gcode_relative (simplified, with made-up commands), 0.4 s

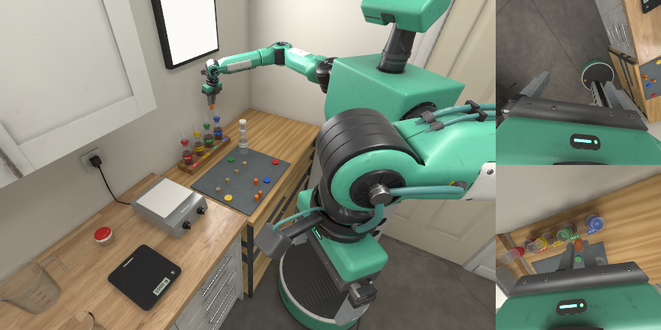R 497 -734 321, 11 -17 -98, -85 -53 0, 18. L 541 449 589, 0 0 -100, 0 -100 0, 110. Base. Camera 689 583 932, -23 -74 -64, -95 30 -1

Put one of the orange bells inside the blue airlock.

T1 G91 G1 X-28.3 Y-47.7 Z-17.7 A-0.3 B-0.1 C0.2 S0.0
T2 G91 G1 X-0.1 Y-0.3 Z0.1
